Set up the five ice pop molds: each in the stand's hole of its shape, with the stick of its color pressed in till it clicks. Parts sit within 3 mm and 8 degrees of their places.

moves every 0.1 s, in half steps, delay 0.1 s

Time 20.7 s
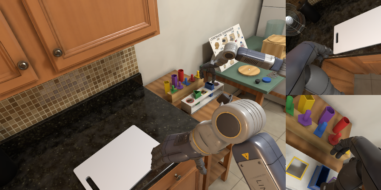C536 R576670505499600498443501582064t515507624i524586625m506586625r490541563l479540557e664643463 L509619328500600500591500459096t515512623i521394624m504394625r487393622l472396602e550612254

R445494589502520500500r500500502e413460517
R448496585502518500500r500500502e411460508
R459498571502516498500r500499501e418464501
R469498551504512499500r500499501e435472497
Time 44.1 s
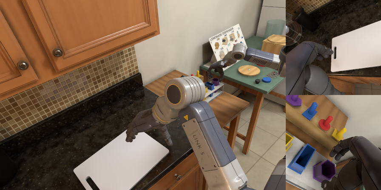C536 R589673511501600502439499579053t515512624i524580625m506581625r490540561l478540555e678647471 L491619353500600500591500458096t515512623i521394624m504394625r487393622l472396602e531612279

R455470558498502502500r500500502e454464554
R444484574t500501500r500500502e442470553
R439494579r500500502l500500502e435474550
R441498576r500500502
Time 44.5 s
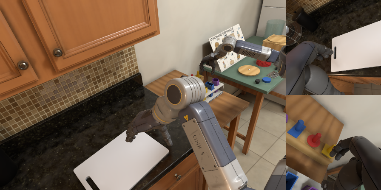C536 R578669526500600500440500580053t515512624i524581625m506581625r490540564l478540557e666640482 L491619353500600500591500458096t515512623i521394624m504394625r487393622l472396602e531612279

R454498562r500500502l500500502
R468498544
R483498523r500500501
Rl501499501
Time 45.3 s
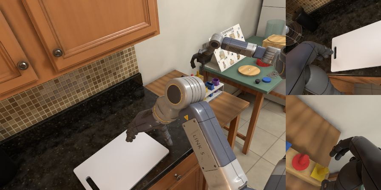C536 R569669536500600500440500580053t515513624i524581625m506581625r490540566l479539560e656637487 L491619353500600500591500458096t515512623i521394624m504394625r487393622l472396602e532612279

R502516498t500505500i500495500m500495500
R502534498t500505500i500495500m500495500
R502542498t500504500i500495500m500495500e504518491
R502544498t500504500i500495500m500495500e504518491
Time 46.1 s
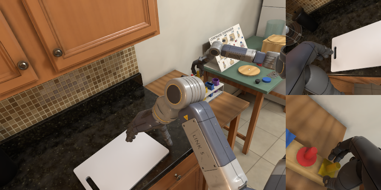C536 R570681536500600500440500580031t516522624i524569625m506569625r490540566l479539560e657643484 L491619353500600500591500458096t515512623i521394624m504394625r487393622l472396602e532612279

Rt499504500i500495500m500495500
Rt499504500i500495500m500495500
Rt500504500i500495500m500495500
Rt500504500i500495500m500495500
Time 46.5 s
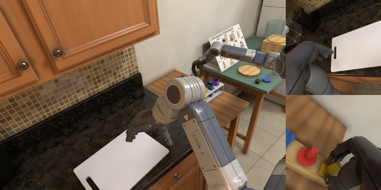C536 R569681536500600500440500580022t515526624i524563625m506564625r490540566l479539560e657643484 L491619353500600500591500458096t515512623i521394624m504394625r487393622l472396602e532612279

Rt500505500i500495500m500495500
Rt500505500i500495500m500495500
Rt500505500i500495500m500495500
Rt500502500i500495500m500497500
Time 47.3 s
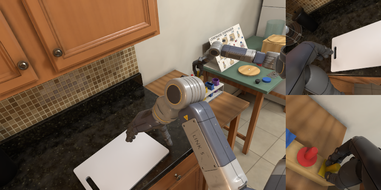C536 R569681536500600500440500580009t515531625i524554626m507557626r490540566l479539560e657643484 L491619353500600500591500458096t515512623i521394624m504394625r487393622l472396602e532612279

Rt501511497i499497498l501500497
R502494498t501509498r500500497
R502470498r500500497l501501497
R500440498
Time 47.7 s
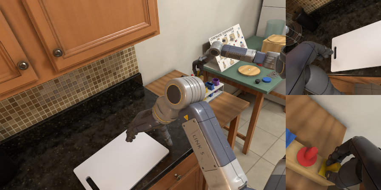C536 R570680536500600499440500580008t515533624i524555625m507557626r490540563l479539557e657643484 L491619353500600500591500458096t515512623i521394624m504394625r487393622l472396602e532612279

R500416498
R501408494t501510497r500500497l500500498e496450520
R501416478l500500498e499452516
R499430457i499496499m499494497l500500498
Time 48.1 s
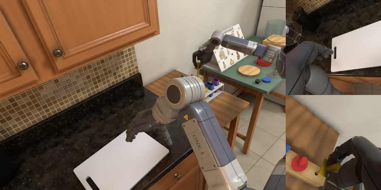C536 R569662536499600500440500580008t515533625i524555625m507557626r490540560l479540554e656635487 L491619353500600500591500458096t515512623i521394624m504394625r487393622l472396602e532612279

R497446434m499493497r500501498l500501498
R498458414t501510497
R498466403500500500500t501511497i498495498e504486503
R496472401t501512497r499501499l500501499e497484505
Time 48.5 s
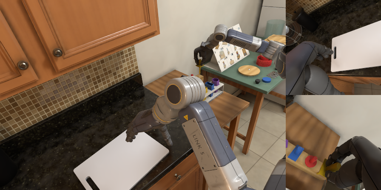C536 R569651517499600500440499580008t515533624i524555625m506557626r490541557l479541552e658630489 L491619353500600500591500458096t515512623i521394624m504394625r487393622l472396602e532612279

R494478401e486486507
R494484401i499495498r500501499e480488508
R496500411t501512496r500502499
R499520428
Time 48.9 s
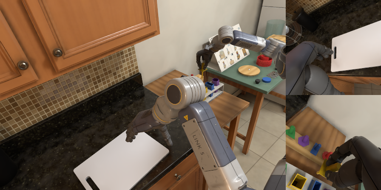C536 R567648497499600500440499580008t515533625i523555625m506557626r490542556l478541551e655628490 L491619353500600500591500458096t515512623i521394624m504394625r487393622l472396602e531612279

R499534457
R500540480
R502526492
hold
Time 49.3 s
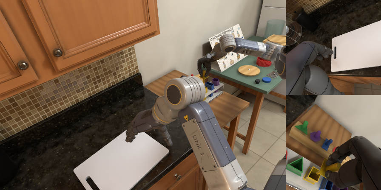C536 R567655490500600500440500580007t515533624i524555625m506557626r490543556l478541551e654632489 L491619353500600500591500458096t515512623i521394624m504394625r487393622l472396602e531612279

hold
hold
R500514502494502501500
R499534504488502500500e506516493
R502552502e513526488
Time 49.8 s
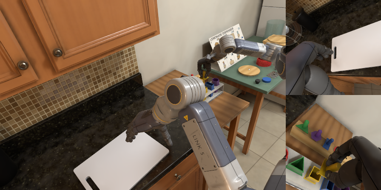C536 R567656491499600498441501581007t515533624i524555625m506557626r490543556l478541551e655633489 L491619353500600500591500458096t515512623i521394624m504394625r487393622l472396602e531612279

R504560501e513532484
R502556498e511532486
R502546498e509526488
R502534498502500500500e504516491
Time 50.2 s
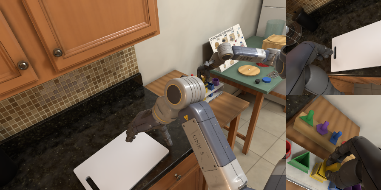C536 R567670491500600494441505581007t515533624i524555625m506557626r490543556l478541551e658641485 L491619353500600500591500458096t515512623i521394624m504394625r488393622l472396602e532612279

R500522498504500501500
R500518498508500500500
R503520496508500500500
R503530496504500499500
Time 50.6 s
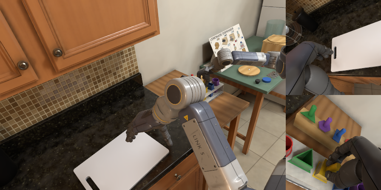C536 R567674491499600498441501581007t515533624i523554625m506556625r490543556l478541551e659642484 L491619352500600500591500458096t515512623i521394624m504394625r487393622l472396602e532612279

R502536498
R502538500
R502536500
R502522500
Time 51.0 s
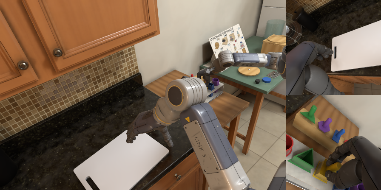C536 R567674491499600501441498581007t515533624i523554625m506557625r490543556l478541551e659643484 L491619351500600500591500458096t515512623i521394624m504394625r487393622l472396602e531612279

R502504500
R502484500
R502468498
R505470497e496480509
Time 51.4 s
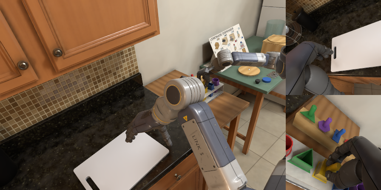C536 R567673491500600499441501581007t515533624i523554625m506557626r490543556l478541551e658642484 L490619353500600500591500458096t515512623i521394624m504394625r487393622l472396602e531612279

R505484495
hold
hold
hold
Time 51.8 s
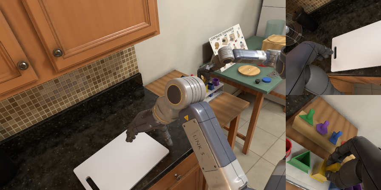C536 R567669491500600500441500581007t515533624i524554625m506557626r490543556l478541551e657640486 L491619352500600500591500458096t515512623i521394624m504394625r487393622l472396602e531612279

hold
R502500500
hold
hold
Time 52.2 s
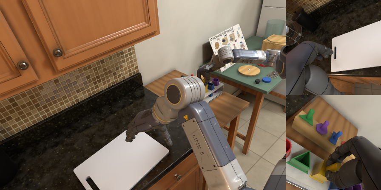C536 R567670491500600500441500581007t515533624i524554625m506557626r490543556l478541551e658640485 L491619353500600500591500458096t515512623i521394624m504394625r487393622l472396602e531612279

hold
R500518498t501509498i499496499m500494498
R500536498t500503499i500499499m500498499
R501526496t500499500i500501500m500501500
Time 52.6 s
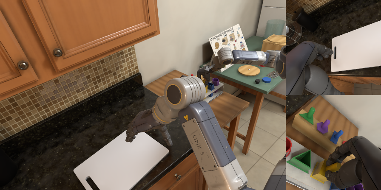C536 R567672491500600500441500581008t515533624i524555625m506557626r490543556l478541551e658641485 L491619353500600500591500458096t515512623i521394624m504394625r487393622l472396602e531612279

Rt500498500i500502500m500502500
Rt500497500i500504500m500504500
R500500498t500495500i500505500m500505500
R502472500t500486500i500517500m500516500r500498504l500500503
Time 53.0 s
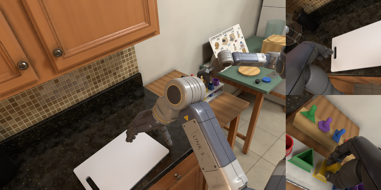C536 R567674491500600500441500581013t515531624i524558625m506560625r490543556l478541551e658642484 L491619353500600500591500458096t515512623i521394624m504394625r487393622l472396602e531612279

R500440502t500483500i500516500m500518500r500499504l500499503e486468518
R491434512t500492500i500511500m500510500r500498507l501498506e479460522
R480452528t500499500m500502500l500499503e476468519
R462482555t500503500r500500504e466480515
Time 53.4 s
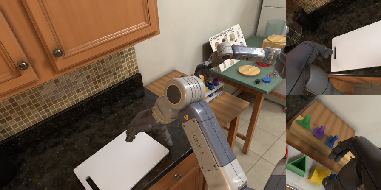C536 R564662494500600500441500581041t515518624i524573625m506575625r490541562l479540556e654636488 L491619352500600500591500458096t515512623i521394624m504394625r487393622l472396602e532612279

R445508578r500500502l500500502e456490513
R439524587m500499500r500500502e451496510
R439530585t500501500e449498508
R451526569r500500502l500500502
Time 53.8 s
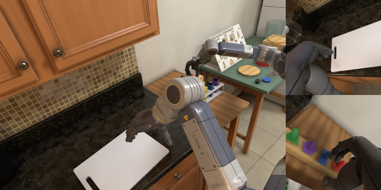C536 R551666512500600499441501581038t515520624i524573625m506573625r490541565l478540558e644634490 L491619353500600500591500458096t515512623i521394624m504394625r488393622l472396602e532612279

R465518550
R482508527
Rl501499501
hold
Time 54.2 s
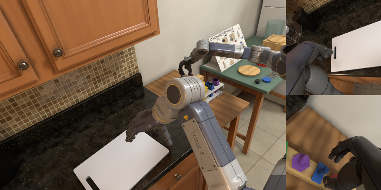C536 R546669519500600499441501581037t515520624i524573625m506573625r490541566l478540559e639634491 L491619353500600500591500458096t515512623i521394624m504394625r487393622l472396602e532612279

R502500498
R502504498t500503500i500497500m500496500
R502518498t500504500i500496500m500495500
R502532498t500504500i500496500m500495500
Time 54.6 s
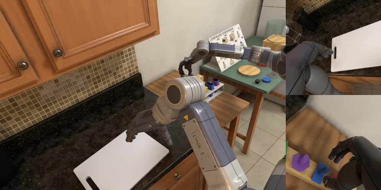C536 R546671519500600500441500581033t515522624i524571625m506570625r490541566l479539560e640635490 L491619353500600500591500458096t515512623i521394624m504394625r487393622l472396602e532612279

R502542498t500504500i500496500m500495500
R502544498t500503500i500496500m500495500e501518494
R502536500t500503500i500496500m500495500
R502524498t500504500i500496500m500495500
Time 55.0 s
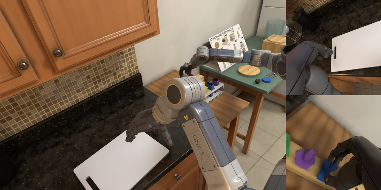C536 R546680519500600500441500581024t515526624i524566625m506564625r490541566l479539560e640639489 L491619353500600500591500458096t515512623i521394624m504394625r487393622l472396602e532612279

R500510498i500496500m500495500
Rt500504500i500496500m500495500
Rt500504500i500495500m500495500
R502498498t499504500i500495500m500495500
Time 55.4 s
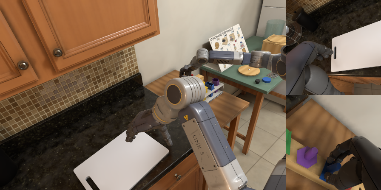C536 R546681519500600500441500581015t516530624i524562625m506559625r490541566l479539560e640640489 L491619353500600500591500458096t515512623i521394624m504394625r487393622l472396602e532612279

Rt499504500i500495500m500494500
Rt499499500i500495500m500500499
Rt500499500i500495500
Ri500495500
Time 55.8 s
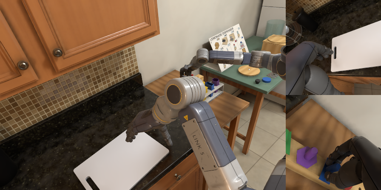C536 R546681519500600500441500581011t515530625i524555626m506558626r490541566l479539560e640640489 L491619353500600500591500458096t515512623i521394624m504394625r487393622l472396602e532612279

Rt500503500i500499500m500498500
R502494498t500508498i499498499m500496499r500500499l500500499
R502468498t500509498r500500497l500500497
R502438498t501509498i499497498m500495498l501500497
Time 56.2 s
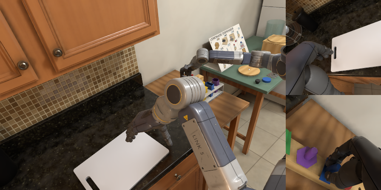C536 R546680519500600500441500581009t515532625i524554626m506557626r490541566l479539559e640640489 L491619353500600500591500458096t515512623i521394624m504394625r487393622l472396602e532612279

R500414498t501508498i499496498r500500497e493456515
R505406497r500500497l501501497e490446516
R521416486r500500497
R542434474t500509498r500500497
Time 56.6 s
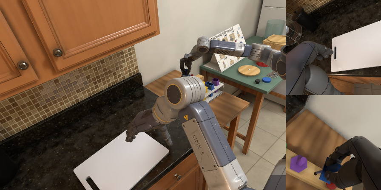C536 R548660518500600500441500581008t515532625i524554625m507557626r490540562l479540555e640630492 L491619353500600500591500458096t515512623i521394624m504394625r487393622l472396602e532612279

R563450462t501509497m499494497r500500497l500500498
R579462453t501510497l500500498e561494492
R587472447t501511497m499493497r500501497l500500498e572498486
R587478447i499496498l500501498e569504482
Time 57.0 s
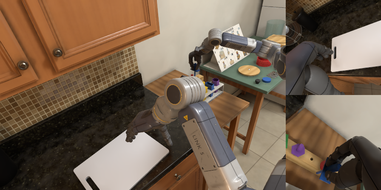C536 R564651509500600501441499581008t515533624i524554625m506557625r490540559l479540553e654628490 L491619353500600500591500458096t515512623i521394624m504394625r487393622l472396602e532612279

R580490449e564512477
R568504457r499501498e556516475
R545522472e539520478
R521534486i499496499r499501499l500501499
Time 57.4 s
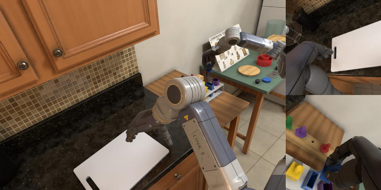C536 R578652500500600500441499581007t515533624i524554625m506556625r490542556l479541551e666632485 L491619353500600500591500458096t515512623i521394624m504394625r487393622l472396602e531612279

R507524495
R502510498500498500500
hold
R502498498
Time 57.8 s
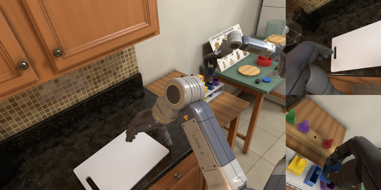C536 R579656500500600500440500580007t515533624i524554625m506557625r490542556l478542551e668634483 L491619353500600500591500458096t515512623i521394624m504394625r487393622l472396602e531612279

hold
hold
R498512498506504493500
R495528497509508486500
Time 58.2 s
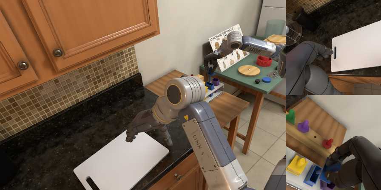C536 R579656500500600501441500581007t515533624i524554625m506557625r490542556l478542551e668634483 L491619353500600500591500458096t515512623i521394624m504394625r487393622l472396602e532612279

R495546497
R498558498e502524490
R503558496500500500500
R505546497
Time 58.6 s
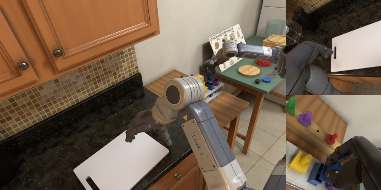C536 R577667499506600504443500582007t515533624i524554625m506556625r490542556l478542551e666637483 L491619353500600500591500458096t515512623i521394624m504394625r487393622l472396602e531612279

R506540499498500502500
R504538501495500503500
R504538503492500507500
R504536503492500509500
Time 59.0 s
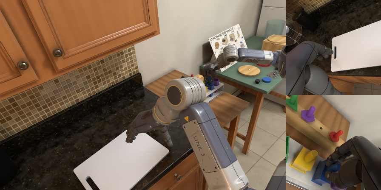C536 R578673499503600502443499582007t515532624i523553625m506556625r490542556l478542551e668642480 L491619352500600500591500458096t515512623i521394624m504394625r487393622l472396602e531612279

R504534501
R502536498
R500536498
R500534498496500499500
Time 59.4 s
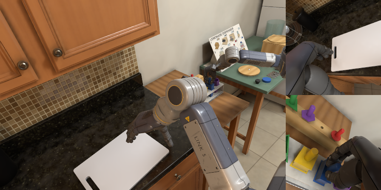C536 R578674499500600502443498582007t515533624i523554625m506557625r490542556l478542551e669644478 L491619352500600500591500458096t515512623i521394624m504394625r487393622l472396602e531612279

R500520500e505502497
R500502498e499492504
R500482498e498488508
R501466496e496484509
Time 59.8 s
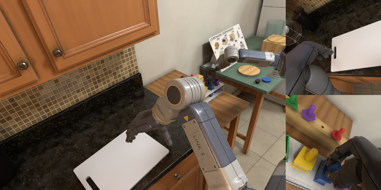C536 R578674499501600499443501582007t515533624i524554625m506556625r490542556l478542551e669643479 L491619353500600500591500458096t515512623i521394624m504394625r487393622l472396602e531612279

R503468495t500510497m500495498r500501500
hold
R502496498
hold
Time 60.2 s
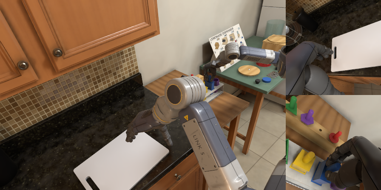C536 R578669499500600500443500582007t515533624i524554625m506557625r490543556l478542551e669641480 L491619352500600500591500458096t515512623i521394624m504394625r487393622l472396602e532612279

hold
hold
hold
R502518500t500508498i499497499m500496498
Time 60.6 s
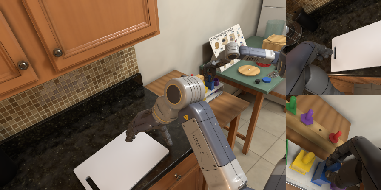C536 R578669499500600500443500582007t515533624i524554625m506557625r490543556l478542551e669641480 L491619353500600500591500458096t515512623i521394624m504394625r487393622l472396602e531612279

R502536500t500503499i500499499m500498499
R502528500t500499500i500501500m500501500
Rt500498500i500502500m500502500
Rt500497500i500504500m500504500
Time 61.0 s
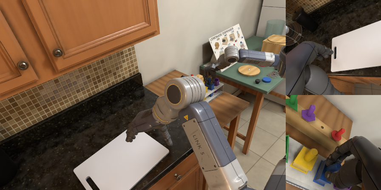C536 R578674500500600500443500582009t515532624i524555625m506557625r490543556l478542551e670643478 L491619353500600500591500458096t515512623i521394624m504394625r487393622l472396602e532612279

R500496500t500496500i500504500m500505500
R500468500t500488500i500514500m500514500r500498504l500499501
R500438502t500488500i500515500m500514500r500499503l500498505e491466523
R494436511t500493500i500512500m500510500r500497504l500499504e482458527
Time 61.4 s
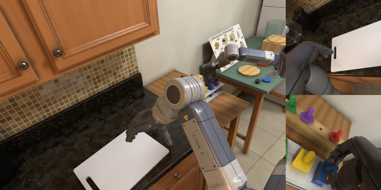C536 R578669500500600500443500582026t515525624i524564625m506567625r490542558l478541551e669642479 L491619353500600500591500458096t515512623i521394624m504394625r487393622l472396602e531612279

R482452527r500499505l500500505e474466527
R462484555500498500500l501499504e458480526
R445510578500496500500r500500504l501499504e450490524
R437526587e445496521
